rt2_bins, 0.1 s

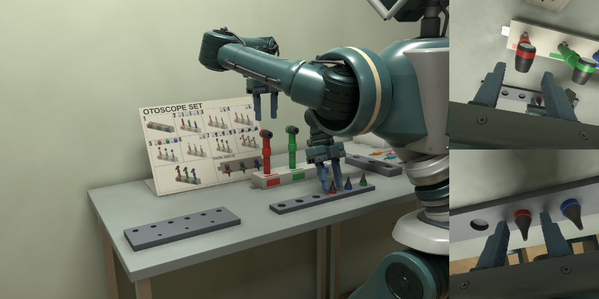R 301 24 838, -32 -1 -95, 1 -100 1, 40. L 495 125 1031, 1 0 -100, 1 -100 0, 46. Base. Camera -587 796 1248, 87 -42 -24, -44 -89 -5

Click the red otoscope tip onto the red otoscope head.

0 128 128 127 128 128 128 163 128 128 128 128 128 128 148 128 128 128
